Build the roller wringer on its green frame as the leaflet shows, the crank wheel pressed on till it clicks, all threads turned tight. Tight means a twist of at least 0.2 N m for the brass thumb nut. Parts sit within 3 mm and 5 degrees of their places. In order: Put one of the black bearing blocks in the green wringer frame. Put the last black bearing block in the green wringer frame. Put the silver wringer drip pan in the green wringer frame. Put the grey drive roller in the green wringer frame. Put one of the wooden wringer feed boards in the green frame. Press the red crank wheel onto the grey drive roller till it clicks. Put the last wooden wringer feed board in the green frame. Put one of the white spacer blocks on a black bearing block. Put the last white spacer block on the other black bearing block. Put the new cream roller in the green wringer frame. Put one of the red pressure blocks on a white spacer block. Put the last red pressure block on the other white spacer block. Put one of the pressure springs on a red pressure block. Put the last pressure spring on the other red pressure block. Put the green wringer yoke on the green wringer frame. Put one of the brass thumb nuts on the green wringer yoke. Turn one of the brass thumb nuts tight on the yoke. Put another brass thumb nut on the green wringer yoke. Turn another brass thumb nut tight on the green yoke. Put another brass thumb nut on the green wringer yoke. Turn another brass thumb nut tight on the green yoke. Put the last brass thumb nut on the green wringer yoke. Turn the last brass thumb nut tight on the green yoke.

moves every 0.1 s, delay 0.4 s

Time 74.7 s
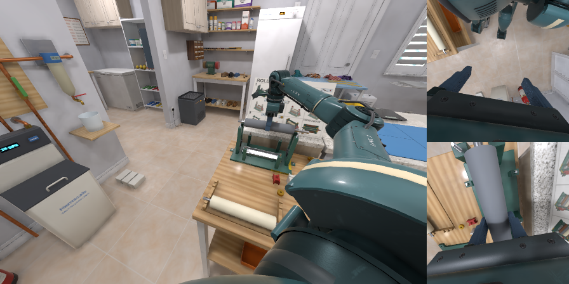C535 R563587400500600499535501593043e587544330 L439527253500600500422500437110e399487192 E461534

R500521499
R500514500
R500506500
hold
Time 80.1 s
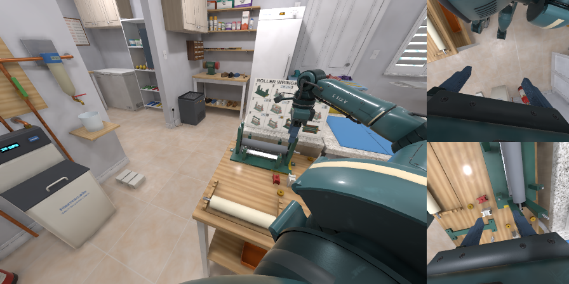C535 R580583369500600500539500592064e611544302 L439527253500600500422500437110e399487192 E461534

R524523453500502500500e507502447
R525519452500502500500e503504445
R526515451499502500500e499504445
R524512454e495502448
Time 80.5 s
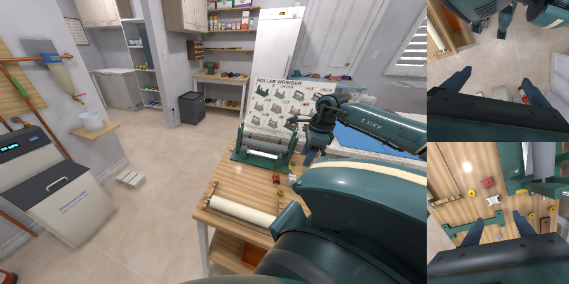C535 R590596350500600500541501591064e617545280 L439527253500600500422500437110e399486192 E461534

R518508467500501500500 Le500502501
R509503483e496499482
R504501493
R503500494e500485494
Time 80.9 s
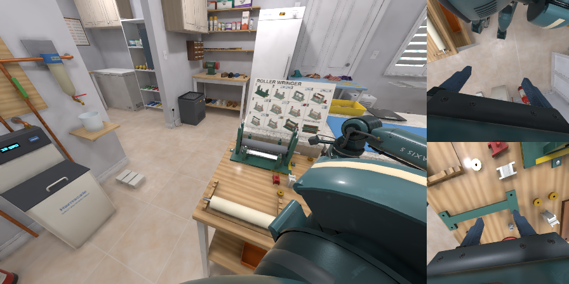C535 R600604330499600500543501590064e617547257 L439528253500600499422500437110e399487192 E461534

R503502493e499466496
R503500493e497449501 Le501501500
R503500493e493442505
R501501492499499501500e487435514
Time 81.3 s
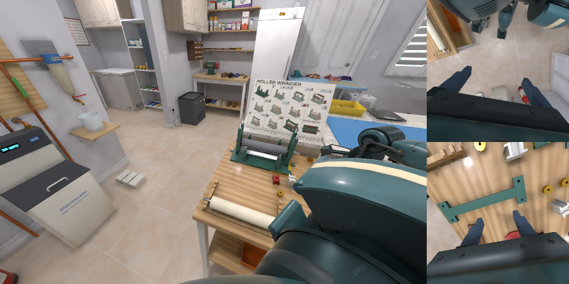C535 R603605324499600500544500590064e616545250 L439528253500600500422500437110e399487192 E461534

R499501492499498502500e479426525
R501501492499499502500e471426536
R505500494500501500500e466436542
R505500494e469453538
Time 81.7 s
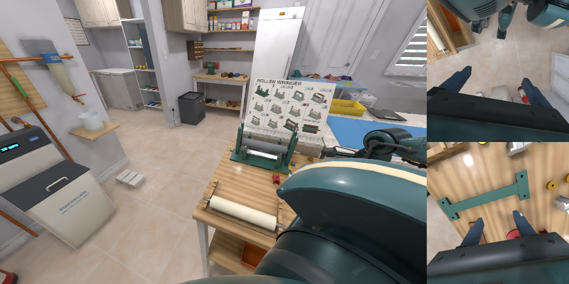C535 R604605321499600499544501590064e613521253 L439527253500600500422500437110e399487192 E461534

R503501493e474468532
R504501493e477476529
R507501490500501500500e474479532
R509500485e470480537
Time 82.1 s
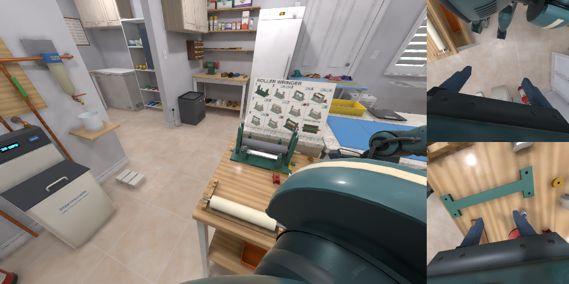C535 R605605318498600499544502590064e601494269 L439527253500600500422500437110e399487192 E461534

R511500481500501499500e473486533
R512499480500501499500e481492522
R511500480500501500500e490497512
R513499475e495498505
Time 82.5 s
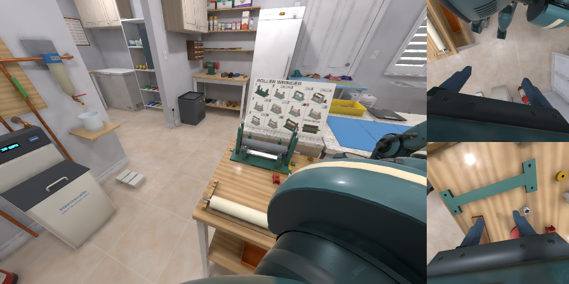C535 R608605314498600499545501589064e589485283 L439527253500600500422500437110e399487192 E461534

R519499463500501500500e500499499
R524498454500502500500e505501492
R525499453e509503488
R521501459500501500500e511504487
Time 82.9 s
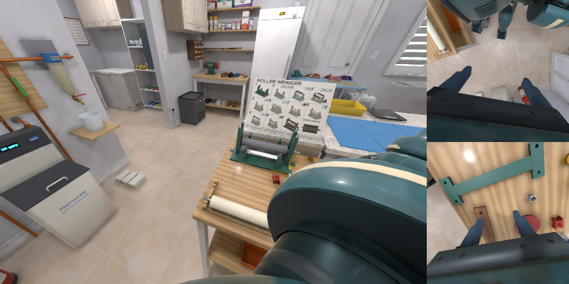C535 R613605305500600500546500589064e584482289 L439527253500600500422500437110e399487192 E461534

R515506472
R508508484
R503505493499500500500
hold
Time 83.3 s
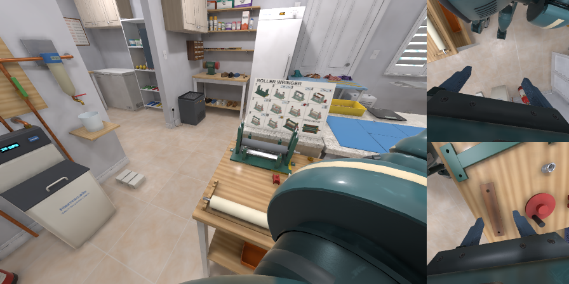C535 R623605286500600501549500587064e587483284 L439527253500600500422500437110e399487192 E461534

hold
hold
hold
R500510501
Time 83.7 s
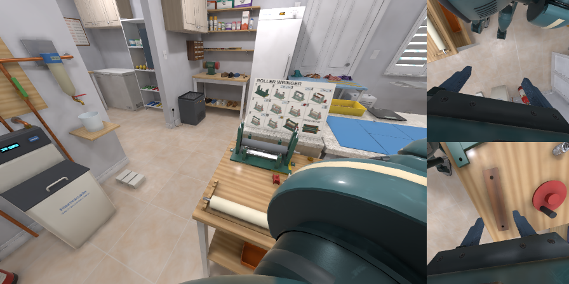C535 R625607282500600500549500587064e590485282 L439527253500600500422500437110e399487192 E461534

R500521501
R500530501501501500500
R501533501501501500500
R500532501
R499528500
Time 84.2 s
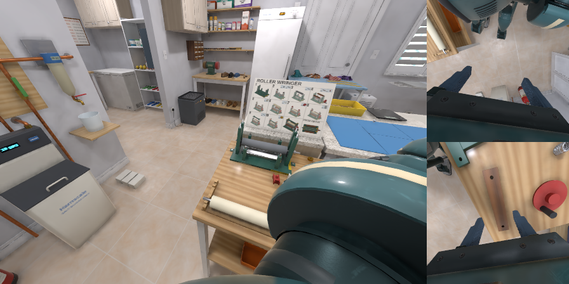C535 R625609282500600500549500587064e593488282 L439527253500600500422500437110e399487192 E461534

R500522500
R500517500
R500509500
hold
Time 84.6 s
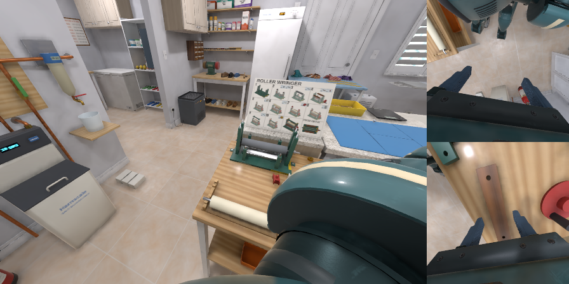C535 R625623283499600500550500587064e602497282 L439527253500600500422500437110e399487192 E461534

hold
R500500500500500500467
hold
hold
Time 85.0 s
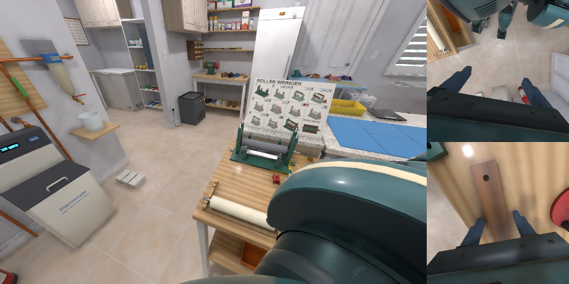C535 R625629283499600500550500587064e605501282 L439527253500600500422500437110e399487192 E461534

hold
hold
hold
hold
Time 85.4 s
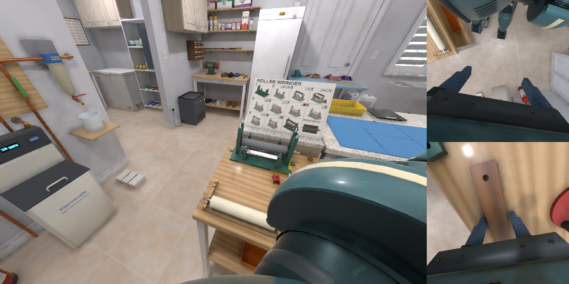C535 R625629283499600500550500587041e605501282 L439527253500600500422500437110e399487192 E461534

hold
R499487502
R496475506
R486474519500499500500
R476480534
R471486544500498500500e474486534
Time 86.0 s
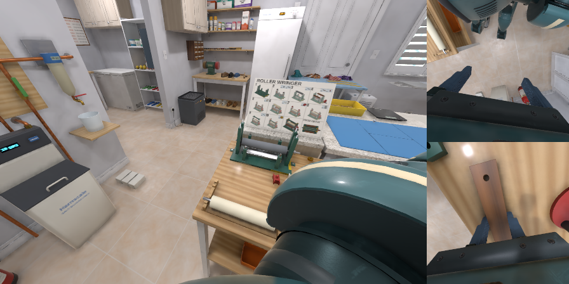C535 R625629283499600500550500587039e603500282 L439527253500600500422500437110e399487192 E461534

R470489546500498500500e473489535
R469490546500498501500e472491533
R469490546501498501500e470492530
R469490545501498500500e468493528
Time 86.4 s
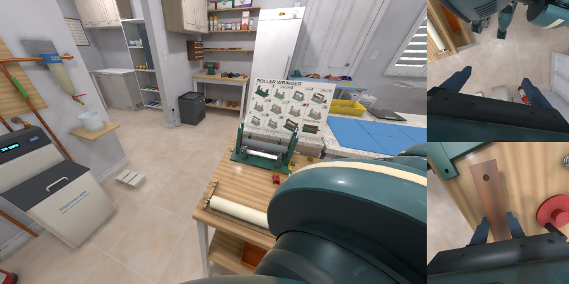C535 R618618293500600500549500587039e593491291 L439527253500600500422500437110e399487192 E461534

R469490545500498500500e466494526
R470490546500498500500e465496524
R470490546500498501500e464497522
R470490546500498501500e466498518
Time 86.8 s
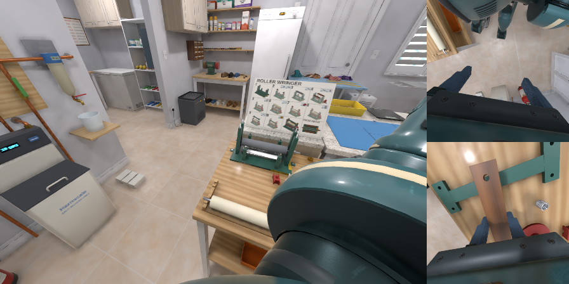C535 R605614312500600500546500589039e580487305 L439527253500600500422500437110e399487192 E461534

R469489546501498500500e477498509
R470489546501498500500e491498501
R470489547501498500500e497500501
R470490547500498500500e496503506
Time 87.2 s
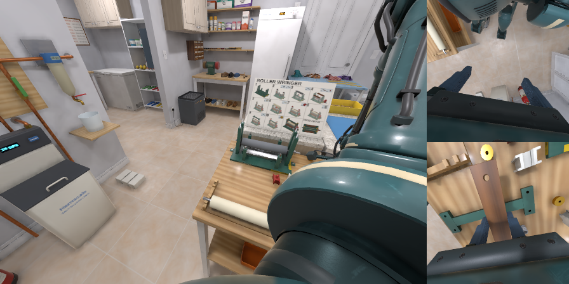C535 R592609331500600499543501590039e564486315 L439527253500600500422500437110e399487192 E461534

R470490546500498500500e492505510
R469490545e492507511
R469490545501498501500e497510511
R470490545e503513512
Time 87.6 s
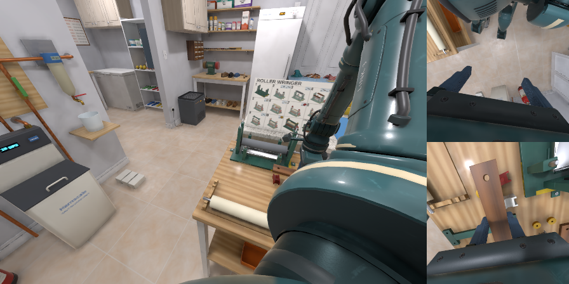C535 R579605351500600499540501592039e560486317 L439527253500600500422500437110e399487192 E461534

R472491544500498500500e505516513
R476496536e505517514
R483501526e504515512
R491505514e505511508
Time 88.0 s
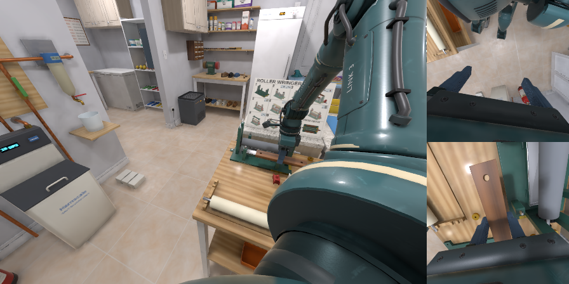C535 R566600370500600499537501593039e559490322 L439527253500600500422500437110e399487192 E461534

R497508505e506508504
R500507500e507505501
R500504500e506503500
Re503501500
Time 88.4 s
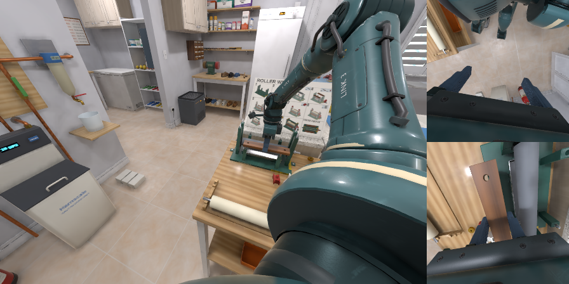C535 R557599384500600499536501593039e560497327 L439527253500600500422500437110e399487192 E461534

hold
hold
hold
hold
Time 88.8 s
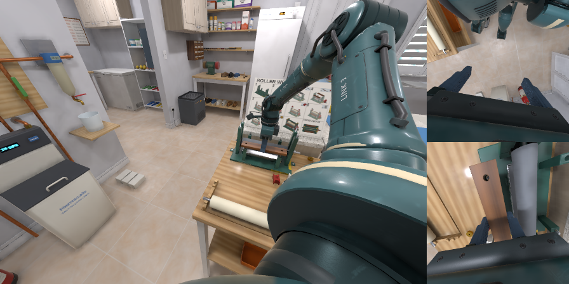C535 R557601384500600499536501593039e562499328 L439527253500600500422500437110e399487192 E461534

R500501500
R500503500501500501500
R500505500e507503499
R500506499e507504500
R500506500501500500500e505504501
R500506500e503504502
R500506500
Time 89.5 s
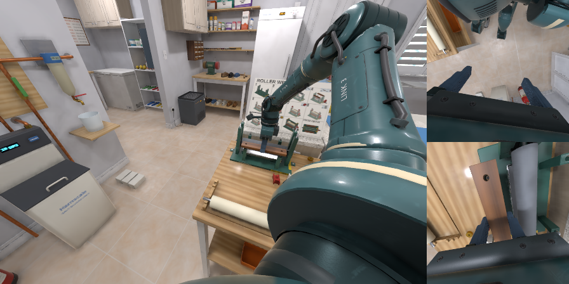C535 R557602384499600500536501593039e564499328 L439527253500600500422500437110e399487192 E461534

R500506499
R500505499
hold
hold
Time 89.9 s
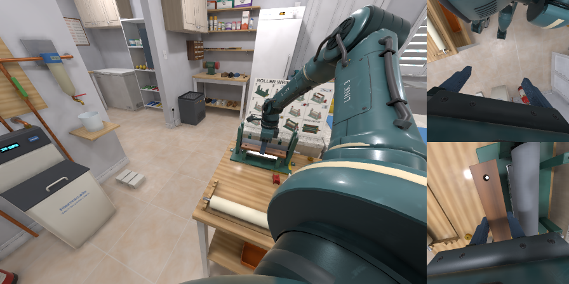C535 R557605384499600501536500593039e565501328 L439527253500600500422500437110e399487192 E461534

R500500500500500500500
hold
hold
hold
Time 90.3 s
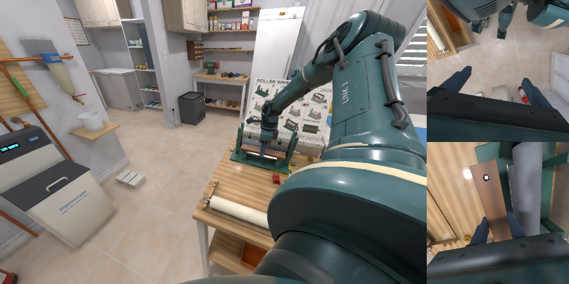C535 R557606384500600501537500593039e565501329 L439527253500600500422500437110e399487192 E461534

hold
R500500500500500500511
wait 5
R500488500
R502476498500500500504
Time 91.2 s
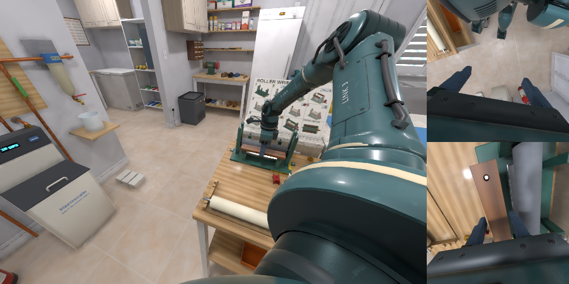C535 R557606384500600501537500593050e565501329 L439527253500600500422500437110e399487192 E461534

R510467492499502499500e513484481
R521468484498505498500e523485476
R533481476497507497500e526489476
R541497470497509497500e520491480
R543506468496510497500
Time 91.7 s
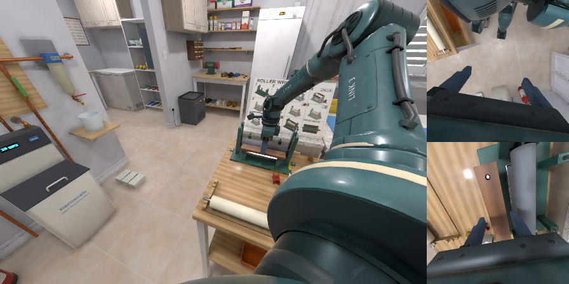C535 R559598383500600500538500593054e567497325 L439527253500600500422500437110e399487192 E461534

R543507468496510496500
R543507468496510496500
R544507467497510496500
R544507467497510496500
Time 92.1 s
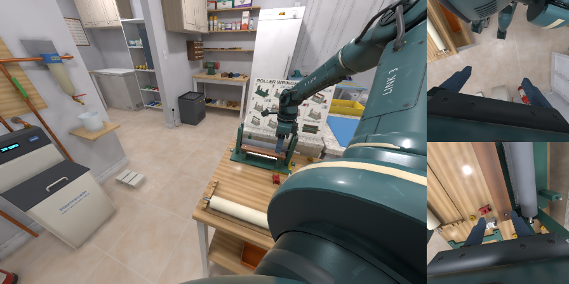C535 R575594371503600496549502587054e576493315 L439528253500600500422500437110e399487192 E461534

R543506468496510495500e504498492
R543506467496510495500e504499494
R543506468496509496500e506501494
R543507468497509496500
